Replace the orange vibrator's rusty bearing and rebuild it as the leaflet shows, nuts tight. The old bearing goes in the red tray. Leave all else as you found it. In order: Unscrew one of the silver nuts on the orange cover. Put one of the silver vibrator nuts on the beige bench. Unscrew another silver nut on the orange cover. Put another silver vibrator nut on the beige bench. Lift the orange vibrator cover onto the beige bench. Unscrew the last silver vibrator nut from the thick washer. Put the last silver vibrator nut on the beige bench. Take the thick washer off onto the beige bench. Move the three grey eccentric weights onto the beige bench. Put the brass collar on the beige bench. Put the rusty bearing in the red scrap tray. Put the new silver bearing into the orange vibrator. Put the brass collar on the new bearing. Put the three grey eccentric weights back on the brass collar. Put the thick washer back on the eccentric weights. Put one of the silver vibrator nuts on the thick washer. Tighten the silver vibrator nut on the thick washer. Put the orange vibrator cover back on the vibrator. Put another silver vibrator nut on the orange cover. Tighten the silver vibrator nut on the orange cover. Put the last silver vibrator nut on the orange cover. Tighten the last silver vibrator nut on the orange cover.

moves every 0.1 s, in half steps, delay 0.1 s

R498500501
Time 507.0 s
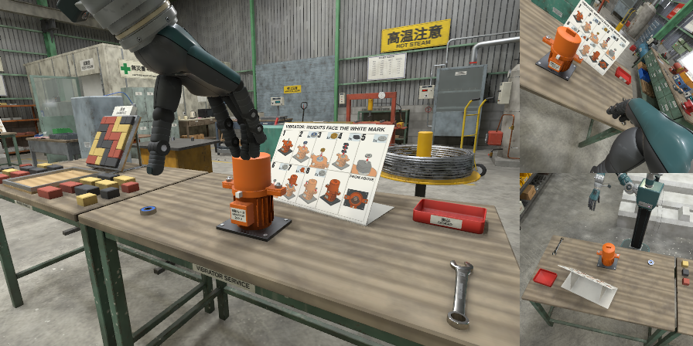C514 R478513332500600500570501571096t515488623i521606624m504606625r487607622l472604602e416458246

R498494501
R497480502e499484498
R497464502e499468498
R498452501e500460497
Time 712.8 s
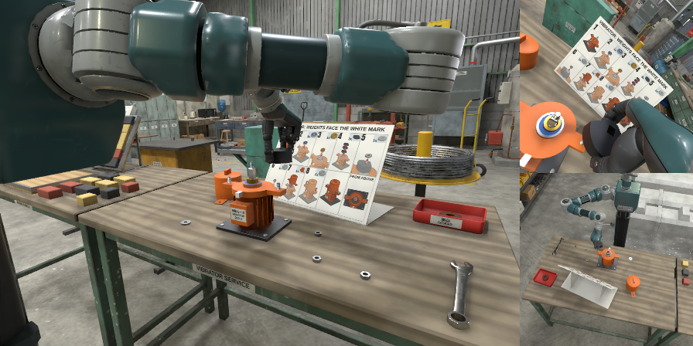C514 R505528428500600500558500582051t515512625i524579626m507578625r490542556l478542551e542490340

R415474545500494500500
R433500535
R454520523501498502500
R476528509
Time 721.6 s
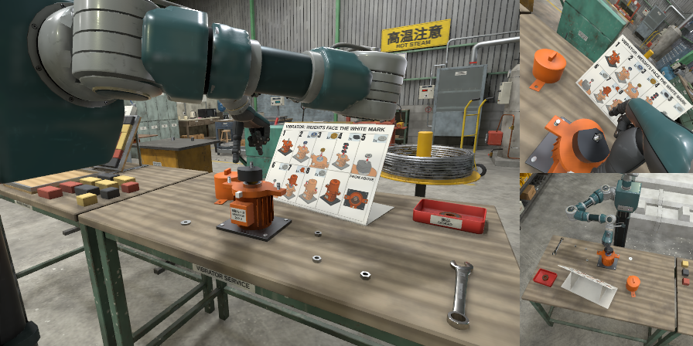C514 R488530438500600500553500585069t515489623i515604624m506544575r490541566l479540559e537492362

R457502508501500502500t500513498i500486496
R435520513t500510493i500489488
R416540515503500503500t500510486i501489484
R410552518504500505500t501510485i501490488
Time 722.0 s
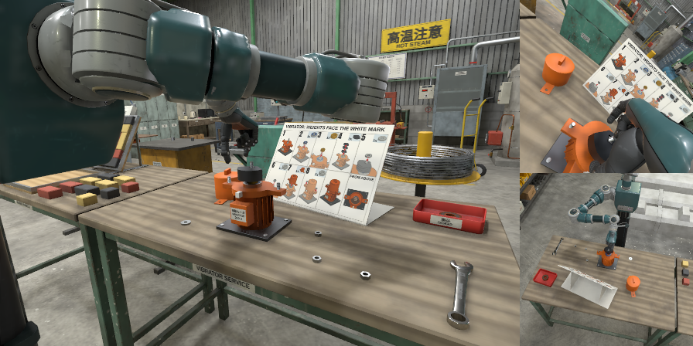C514 R478532440499600501553500585041t515507620i515582616m506544575r490541566l479540559e534494370

R409562516504500507500t501510489i500497494
R409564516504502507500t501506495i501498499
R411566515505502506500i500499500e450532555
R413570515505500506500i501497500e450526550
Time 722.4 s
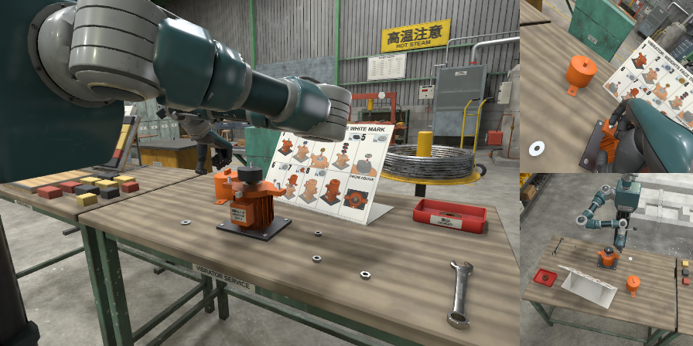C514 R459545444494600504554500584026t516518607i516575607m506544575r490541566l479540559e524503383

R418576514505500506500t500503500i501495499m500500497r500500498l500500499e448536541
R427580512504500507500t500501500i500499500m500500499r500500501l500499500e451526538
R442578509i499502500m500500501e459522529
R458572506503500503500l500500501
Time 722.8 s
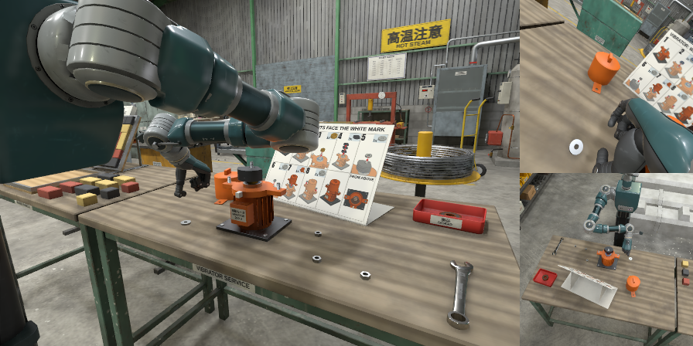C514 R443562447490599507554500584023t516520607i517572607m506544573r490541565l479539559e513509393

R476556502m500500501
R488536502
R497516500
hold
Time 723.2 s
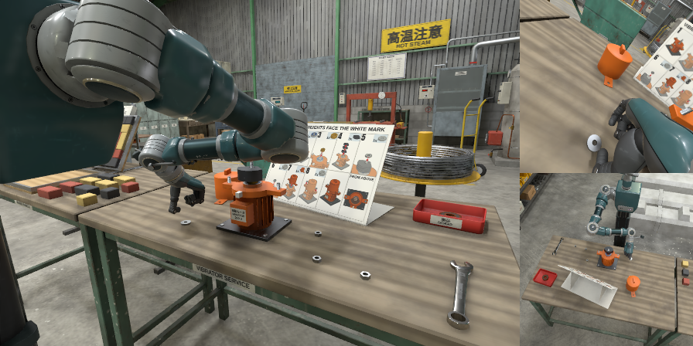C514 R438572448488599507554500584024t516520607i516575607m506544574r490541566l479539560e508514395

hold
hold
R497500500
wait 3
R497506500
R497514500
R496524501
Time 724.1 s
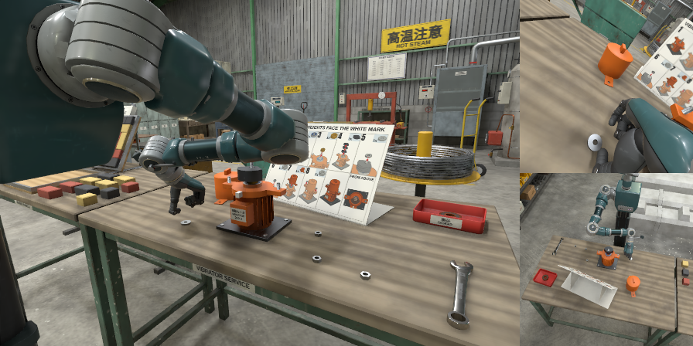C514 R438573448488599508554500584024t516520607i516575607m506544574r490541566l479539560e508515395

R496534501
R493538501
R493536501
R496528501
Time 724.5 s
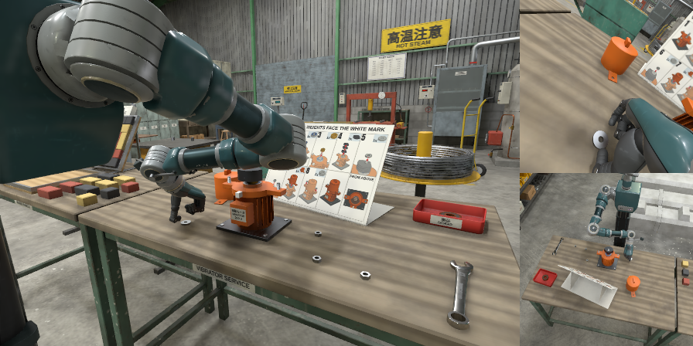C514 R438580449488599507554500584024t516520607i516575607m506544574r490541566l479539560e507518394

R497518500
R497508500
hold
Rt500502500i500497500
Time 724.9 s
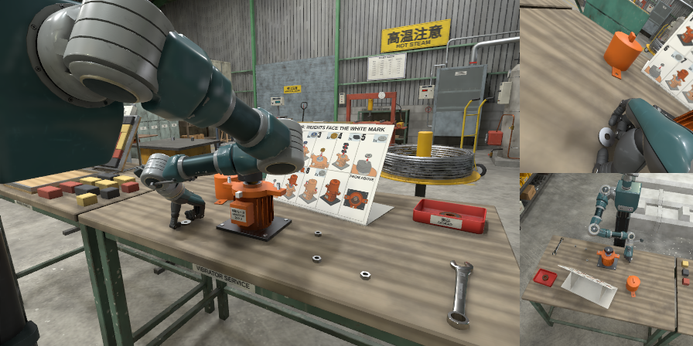C514 R437584449488599508554500584024t516520606i516575607m506544574r490541566l479539560e506520394

Rt501504500i501495500
hold
Ri501495500
Ri500495500
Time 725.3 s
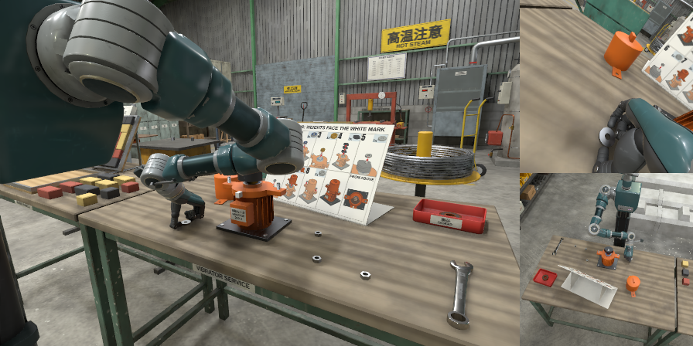C514 R437584449488599507554500584019t517523606i517570607m506544574r490541566l479539560e506520394

Rt500503500
Ri500495500
Rt500504500
Rt500501500i500499500
R499502498t500504499i500496498m500500498r500500498l500500498
Rt500507498i501493497m500500497r500500497l501500497
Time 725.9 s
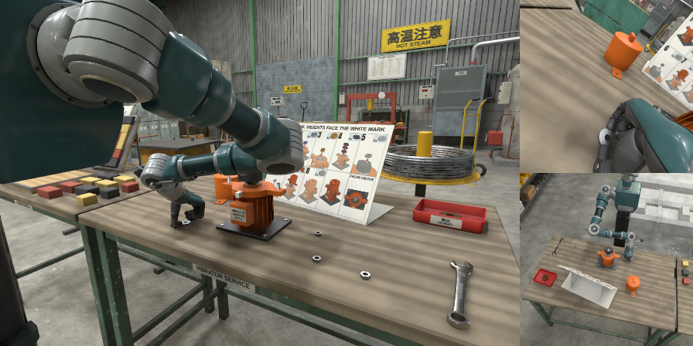C514 R437583449488599508554500584015t517525606i517566608m506544574r490541566l479539560e506520394

Rm500500497r500500497
Ri501492496m500500497r500500497l501501497
R499498498m500500497r500500497
R499490498m500500497r500500497l500500498
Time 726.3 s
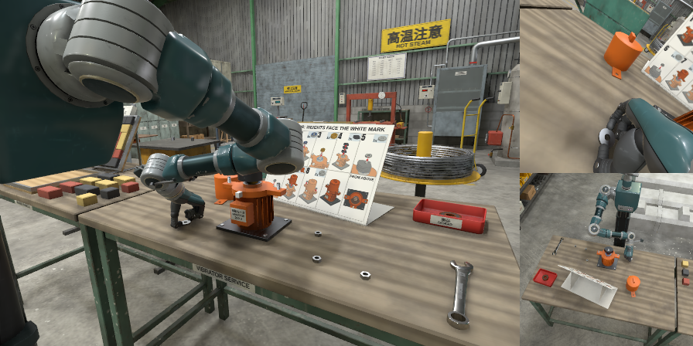C514 R437583449488599508554500584014t517526606i517566608m506544571r490541563l479540556e506520394

R499480498t500505498i501493497m500500497r500500497l500500498
R497472500t500502498i501496498m500500497l500500498
R497474500t500501498m500500497r500501497l500501498
R497482500
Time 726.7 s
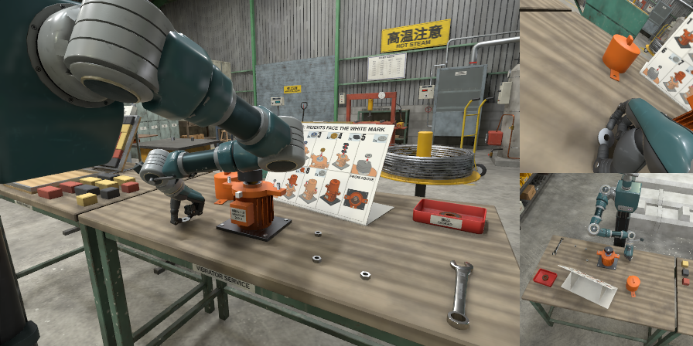C514 R437580449488599508554500584014t517526607i517566608m506544567r490541559l479540553e506518395

R499492498t499501499m500501499r500501499l500501499
hold
R497498500
hold
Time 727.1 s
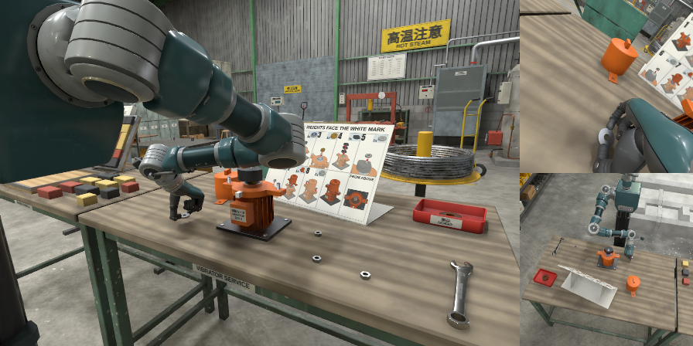C514 R437578449488599507554500584014t517526606i518566608m506545565r490542558l478541552e507517395

hold
hold
R499488498
R499472498
R504446499
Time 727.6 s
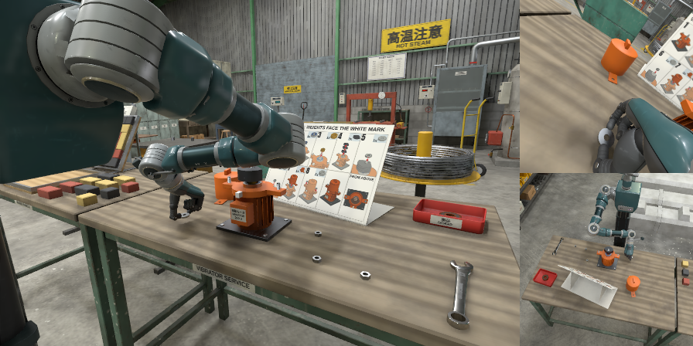C514 R437577449488599508554500584015t517526606i518566608m506545565r490542558l478541552e507516395

R509424498e520468502
R522408495
R535402492t499502499
R552406490t499503498m500500499r499501499
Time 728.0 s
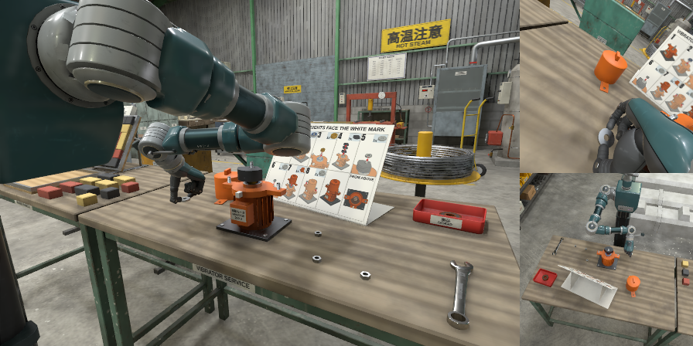C514 R440562448488599508554500584015t517526606i518566608m506545565r490542558l478541552e511510396

R565414490t500504498i501495498
R576426488t500504498i501494498m500500499l500500499
R585436486m500500499r500501499
R592448483t499501499i500496499
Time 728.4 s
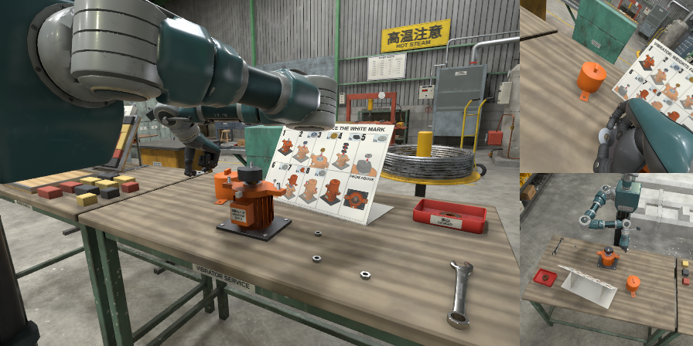C514 R454544446488599508554500584014t518526606i518566608m506545564r489542557l478541552e522497388

R598456483i500496498
R600462482m500500501r500500501l501500501
R596468484r500499501
R582482486
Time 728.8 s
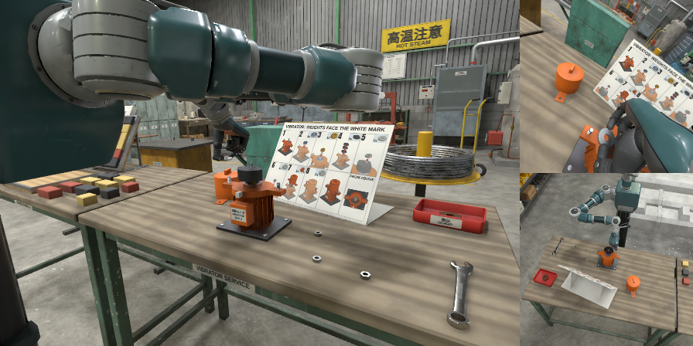C514 R475534442488599508554500584014t517526607i517566608m506545563r490543557l478541551e535489369

R563498489
R535514495
R512522498
R500516500
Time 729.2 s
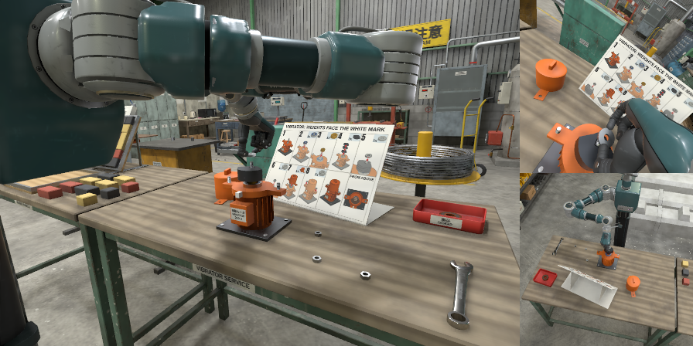C514 R489533440488599507554500584014t517526607i517566608m506545564r490542557l479541552e540488356

hold
hold
hold
hold
R496502498
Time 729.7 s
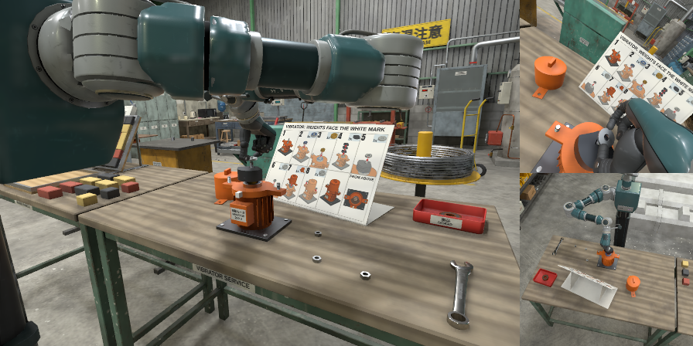C514 R490535440488599507554500584014t517526607i517566608m506545564r490542557l479541552e540489355

R495504497
R495506497
R496506498
R497508500
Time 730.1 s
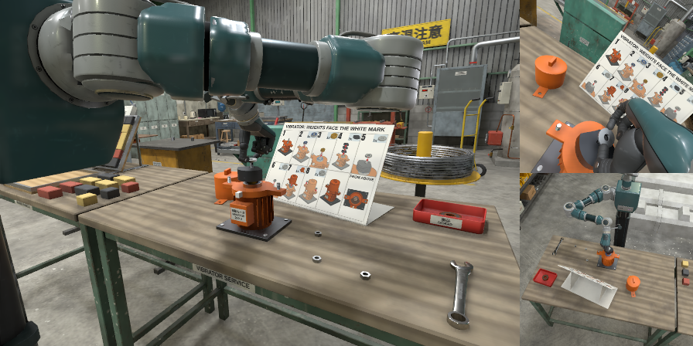C514 R489536440488599507554500584014t517526607i517566608m506545564r490542557l479541552e540489355

R497508500
hold
hold
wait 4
R497498497
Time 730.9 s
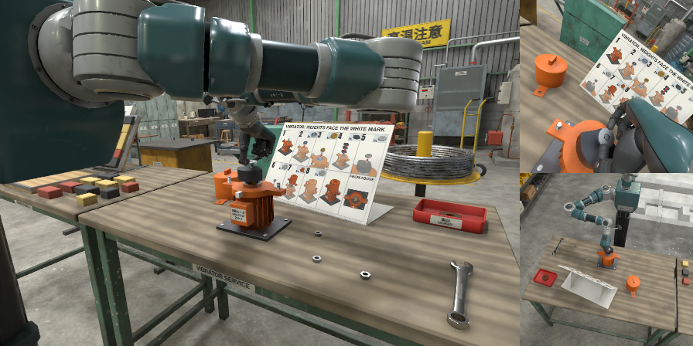C514 R489537440488599507554500584014t517526607i517566608m506545564r490542557l479541552e540490355

hold
hold
Rm500500501
hold
R497502500
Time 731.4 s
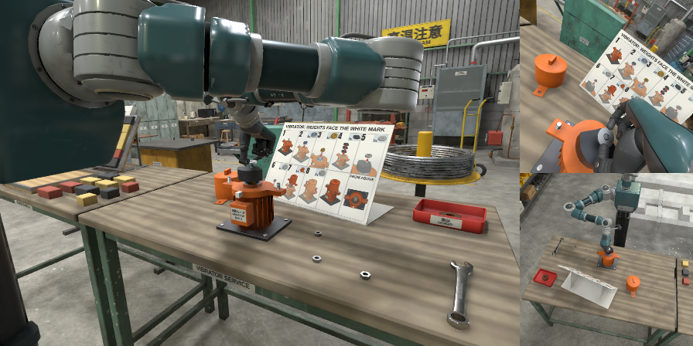C514 R489537440488599507554500584014t517526606i517566608m506545564r490542557l479541552e540490355

R497506500
R497510500
R496510498
R496510498
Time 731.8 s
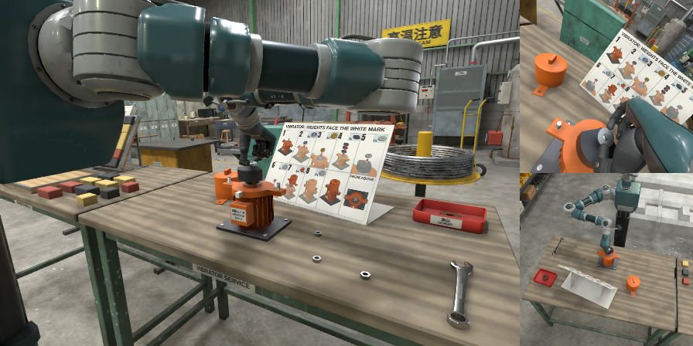C514 R489539440488599507554500584014t517526606i517566608m506545565r490542557l479541552e540491355

R496508498
R497506500
hold
Rt500502499i501495499
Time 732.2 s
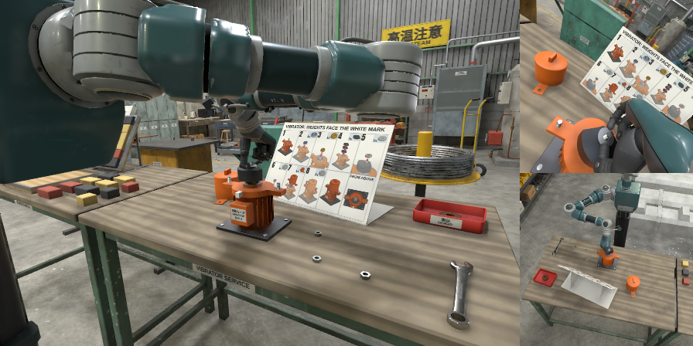C514 R489540440488599507554500584014t517527606i517566607m506545565r490542557l479541552e539492355

hold
Ri501496499
Rt499500500i500499499
Rt500499500i500500499
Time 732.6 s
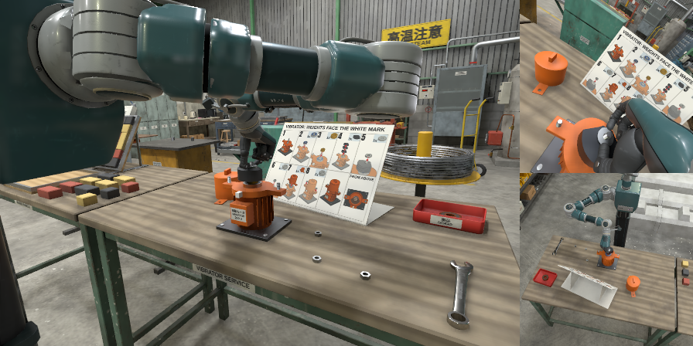C514 R489540440488599507554500584013t517527606i517566608m506545565r490542557l479541552e539492355

Rt500498500i500501499
Rt500497501i500502500
R496500498t499497500i499503500
Rt499496500i499505500m500499503r500500502l500499502
Rm500499505r500498503l500499504
Rm500500506r500497504l500499503
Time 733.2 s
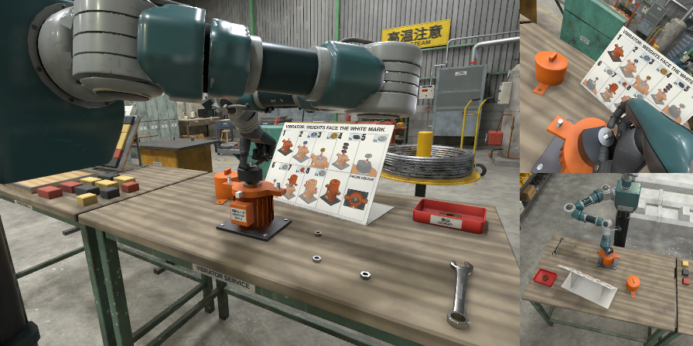C514 R489541439488599507554500584019t516523606i517570607m506544566r490542558l479541552e539492355

Ri500501500m500500505r500498504
R497496500m500500504r500499503l500500502
R497488500
R497476500r500500502
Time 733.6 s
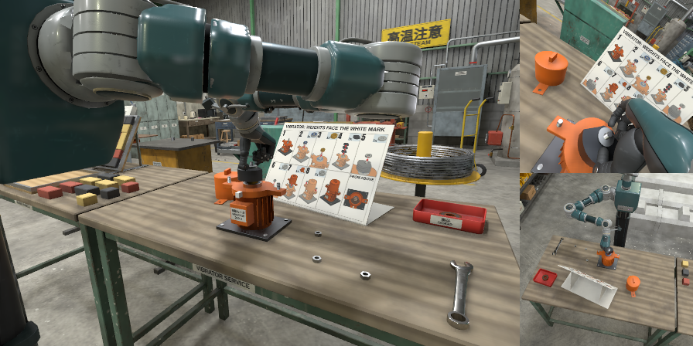C514 R489540440488599507554500584022t516521606i517572607m506544573r490539563l478540556e539492355

R500466497l500500502
R508464494
R527482485r500501501l501500501
R549506477501500502500t500503500i500497500r500501501l501499501
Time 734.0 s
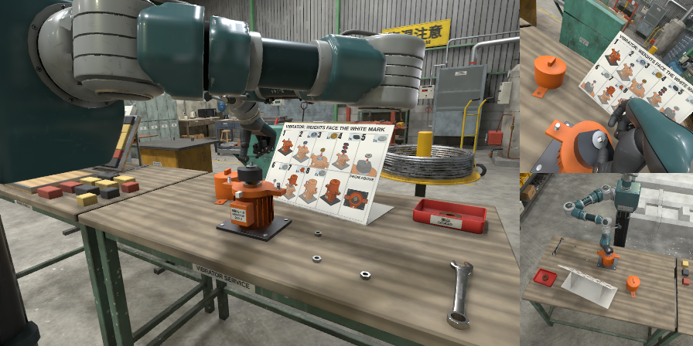C514 R490534439489599507554500584022t516521606i517572607m506544574r490539565l478540558e540489354

R567528468t500501500i500499500
R579542463503500503500t501504499i501497499m500500499r500500499l500499500
R580552462503500503500t501503500i500498500m500500501r500500501l500500501
R580558462503500503500t500502500i500497500m500499500r500501500l501500500
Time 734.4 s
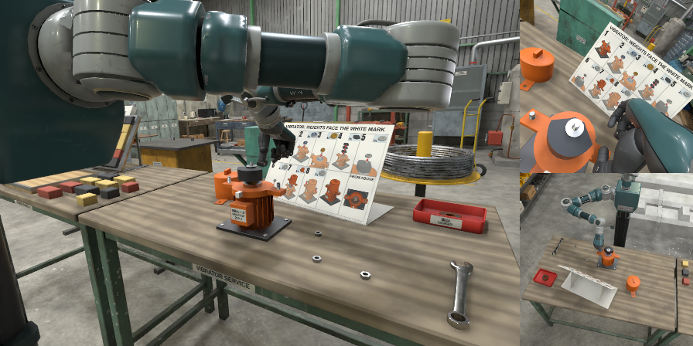C514 R504539433487599508554500584019t516523606i517570607m506544574r490540566l479539559e542489338

R577562464503500503500t500500501i500499501m500500501r500500501
R575564465503500503500t500500499i500499500
R571570467503502503500t501504499i501495499m500500498r500500498l500500498
R564574467t500501500i499500500m501500500r500500499l499500500
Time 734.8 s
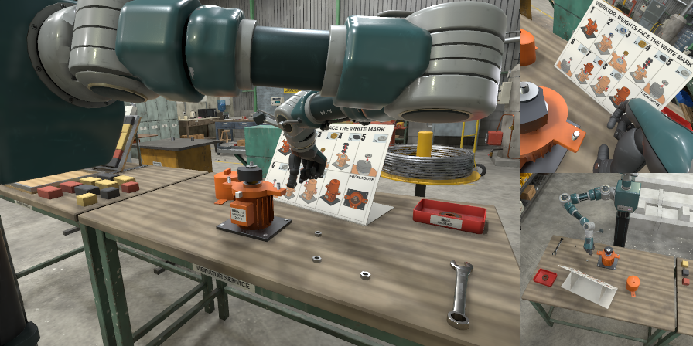C514 R520552425484598510554500584016t517525606i517568608m506544574r490540566l479539559e540491321

R549574475501500502500i500501500m500500501r500500501l500500501
R533568483m500500501r500500501
R516550492
R505532496
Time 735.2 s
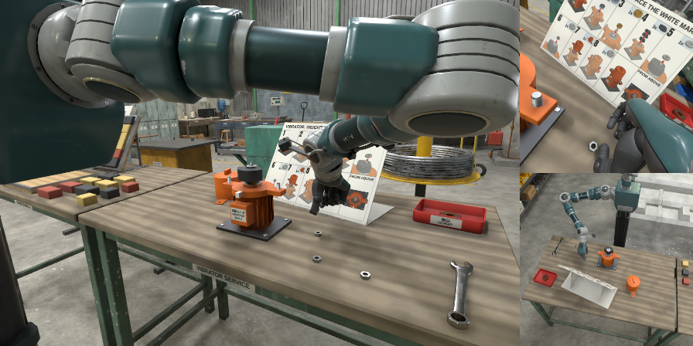C514 R532568420482598511554500584014t517526606i517568607m506543574r490540566l479539560e539493316

R499514498
hold
hold
R496504501
